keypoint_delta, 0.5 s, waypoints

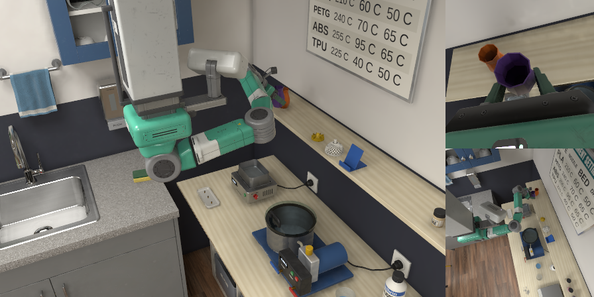R 209 805 1720, 65 70 30, 42 0 -91, 56. Base. Camera 1344, -2 52 85, 100 5 0

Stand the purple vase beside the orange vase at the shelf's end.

R460499603501499498499499506 B500500500
